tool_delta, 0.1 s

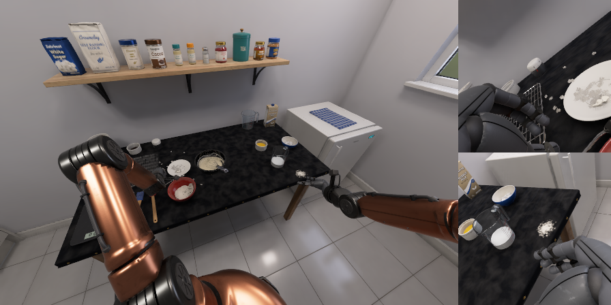R 322 521 408, -68 43 59, 73 41 54, 81, tips 13 -10 103, 18 89 104, 3 90 105, -11 90 102. L -357 660 547, 0 93 37, 52 32 -79, 17, tips 13 -24 105, 20 -54 106, 5 -55 105, -9 -34 55. Camera 760, 0 66 75, 100 0 0

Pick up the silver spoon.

R500500500 L498496504494494493500t500500500i500500500m500500500r500500500
